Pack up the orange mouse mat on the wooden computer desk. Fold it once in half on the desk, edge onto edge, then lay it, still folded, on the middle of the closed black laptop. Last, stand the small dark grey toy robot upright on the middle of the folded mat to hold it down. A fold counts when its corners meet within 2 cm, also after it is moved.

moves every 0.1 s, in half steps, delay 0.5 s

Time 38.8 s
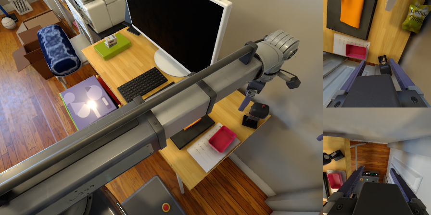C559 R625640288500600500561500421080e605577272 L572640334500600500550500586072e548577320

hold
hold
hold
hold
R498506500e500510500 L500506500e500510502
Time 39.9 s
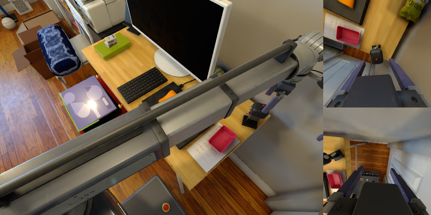C559 R625640288500600500561500421080e605577272 L588640332500600500542500591072e566577320

R498554500e500548500 L498554500e500548500
R498542500e500546500 L498542500e500546500
R498524500e500526500 L500524500e500526500
hold
hold
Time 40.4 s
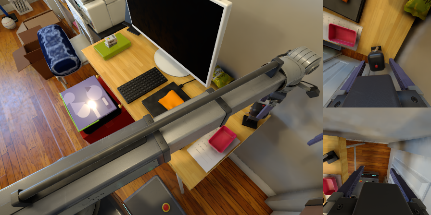C559 R625653288500600500561500421080e605588272 L588653332500600500542500591072e566588320

hold
hold
L498498498500494500495
L497498495498490500500
L497498495498490500500
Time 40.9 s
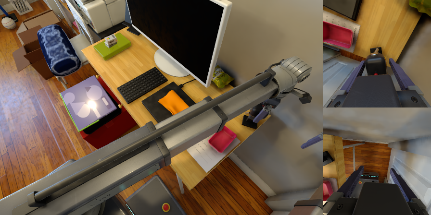C559 R625660288500600500561500421080e605597272 L588660332500600500542500591072e566597320

hold
L498498500500498500495
L498498500500500500495
L498498500500500500495
L500498500500500500495
L500498500500500500495
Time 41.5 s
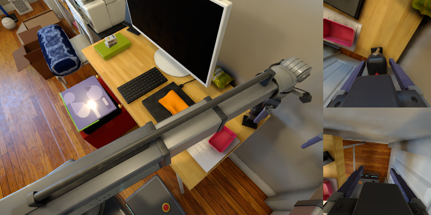C559 R625660288500600500561500421080e605597272 L588660332500600499538501592069e566597320

L500498500500500500495
L498498498500500500495
L498498498500500498495
L498498498500500498495
hold
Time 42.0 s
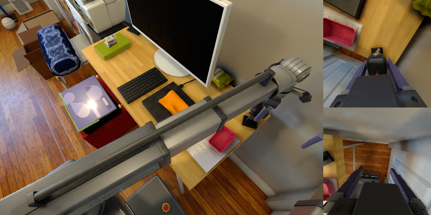C559 R625660288500600500561500421080e605597272 L588660332500600499537501593057e566597320

R500498500
hold
hold
hold
R498494500 L500494500
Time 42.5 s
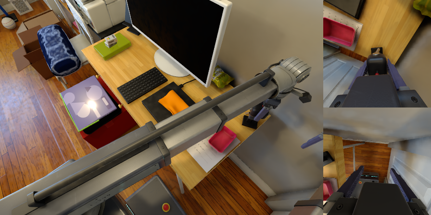C559 R625660288500600500561500421080e605597272 L588660331500600500537500593050e565597320

R498480500e500482500 L500480500e502482500
R498462500e500466500 L498462500e502466500
R498446500e500454500 L498446500e502454500
R498438500e500450500 L498438500e502450500
R500436500e500450500 L500436500e502450500
R500440500e500452500 L498440500e502452500
R500450498e500452500 L498450500e502452498
R498468498e500470500 L498466500e502470498
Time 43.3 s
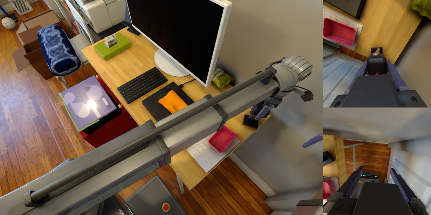C559 R625657288500600500561500421080e605594272 L588657332500600499537500593050e565594320

hold
hold
hold
hold
L470496496500506500500
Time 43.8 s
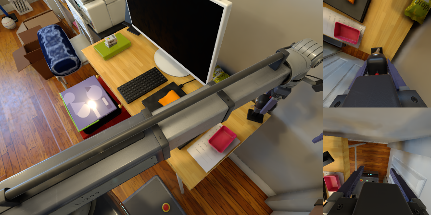C559 R625644288500600500561500421080e605581272 L588644332500600500537500593050e565581320

L438496496502512500500
L405496496502518500500
L393496498500520500500
L385498502500522502500
L382498508500522502500
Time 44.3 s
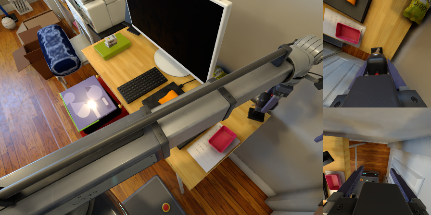C559 R625643288500600500561500421080e605580272 L588643332500600499537500593050e565580320

L384498512500522500500
L385498516500522500500
L386498523500522500500
L386498529502524502500
L390498534502524502500
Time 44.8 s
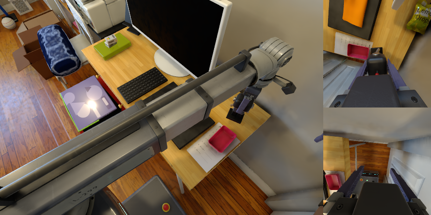C559 R625643288500600500561500421080e605580272 L564643331500600500552500585050e545580318

L391498536502522502500
L392498542500522500500
L398498543500520500500
L417498539500518500500
R500498500 L442498527502512502500
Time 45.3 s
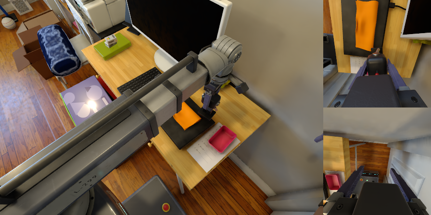C559 R625643288500600500561500421080e605580272 L536643337500600500568500574050e519580320

L468498516502506502500
hold
hold
hold
hold
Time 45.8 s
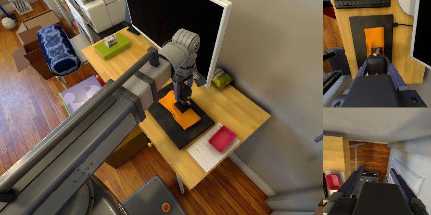C559 R625643288500600500561500421080e605580272 L512643346500600500579500561050e497580326

R498508500e500510500 L500508498e498510500
R498526500e500528500 L500524498e498528500
R500542500e500542500 L500542498e498542500
R500546500e500548500 L500546500e498548500
R500536498e500538500 L500536500e498538500
R498518498e500520500 L500518500e498520502
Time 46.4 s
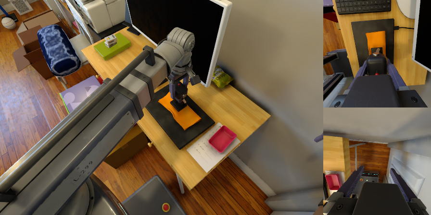C559 R625643288500600500562500421080e605580272 L509643348499600500580500560050e495580327

hold
hold
R500498500
hold
hold
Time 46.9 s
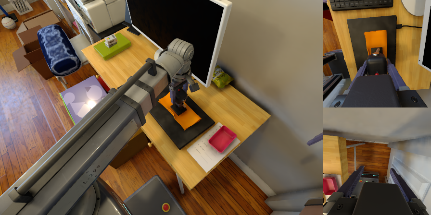C559 R625652288500600500561500421080e605589272 L509652348499600500580500560050e495589327

L498498500500500500524
hold
hold
hold
hold
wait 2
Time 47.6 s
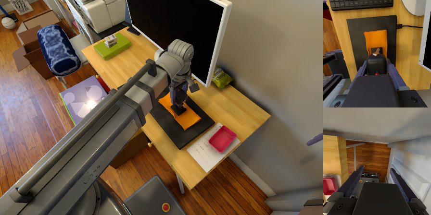C559 R625652288500600500561500421080e605589272 L509652348499600500580500560050e495589327

hold
R500496500 L500496498
R500486500e500488500 L500486498e498488500
R500470500e500474500 L500472498e498474500
R498454498e500460500 L500454500e498460500
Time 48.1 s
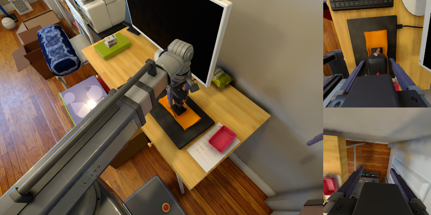C559 R625652288500600500561500421080e605589272 L509652348499600500580500560074e495589327

R498442498e500452500 L500442500e498452500
R500434498e500450500 L500434500e498450500
R500436500e502450500 L498436500e498450500
R500436500e500452500 L498436500e498452500
R500436500e500452500 L498436498e498452500
R500438500e500452500 L500438498e498452500
R500436500e500452500 L500436498e500452500
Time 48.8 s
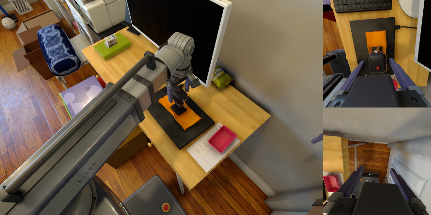C559 R625645288500600500561500421080e605582272 L509645348499600500580500560074e495582327

R498438500e500452500 L500438500e500452500
R498444500e500452500 L500444500e498452500
R498456498e500458500 L500456500e498458500
hold
hold
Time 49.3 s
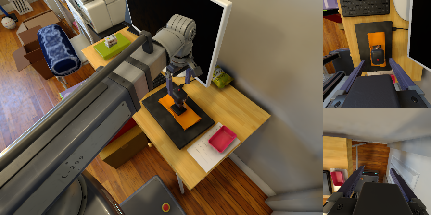C559 R625632288500600500561500421080e605569272 L509632348499600500580500560074e495569327

hold
hold
R500498500
hold
hold
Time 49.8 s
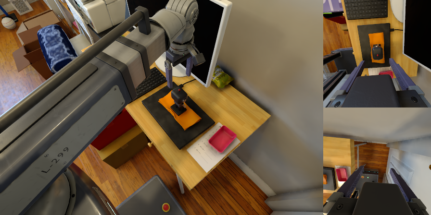C559 R625622288500600500561500421080e605559272 L509622348499600500580500560074e495559327

hold
hold
hold
hold
hold
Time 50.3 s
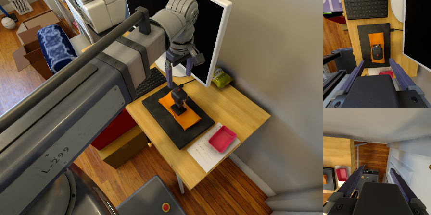C559 R625622288500600500561500421080e605559272 L509622348499600500580500560074e495559327

hold
hold
hold
hold
hold
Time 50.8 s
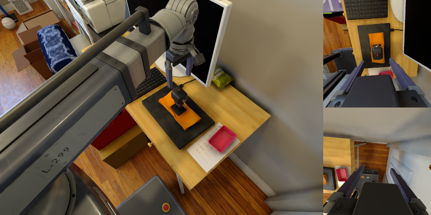C559 R625622288500600500561500421080e605559272 L509622348499600500580500560074e495559327

done
